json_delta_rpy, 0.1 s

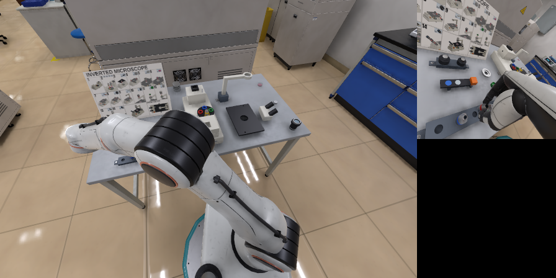R 400 537 791, 0 0 -100, 90 -43 0, 6, tips 21 47 177, 22 85 178, 10 63 91, -14 58 81, -30 58 73. Base. Camera 14 166 1434, 59 5 -80, 9 -100 0

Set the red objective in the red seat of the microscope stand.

{"arm": {"position": {"x": 14.4, "y": -13.3, "z": 13.8}, "rotation": {"roll": 0.0, "pitch": 0.0, "yaw": 1.2}, "grip": 0.00}}
